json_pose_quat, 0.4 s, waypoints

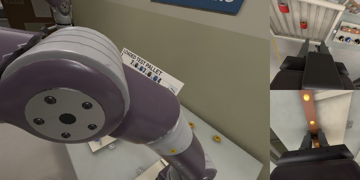R 512 -432 27, -1 0 -100, 0 100 0, 25. L 469 292 215, 0 0 -100, 0 -100 0, 40. Base. Camera 311 -454 514, 54 62 -57, 80 -59 11
{"right": {"position": [0.512, -0.432, 0.027], "rotation": [0.004, -0.001, -1.000, 0.001], "gripper": 0.025}, "left": {"position": [0.469, 0.292, 0.215], "rotation": [0.001, -1.000, -0.001, -0.002], "gripper": 0.040}, "base": [0.000, 0.000, 0.000]}

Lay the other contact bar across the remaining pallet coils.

{"right": {"position": [0.512, -0.432, 0.032], "rotation": [0.002, -0.001, -1.000, 0.004], "gripper": 0.000}}
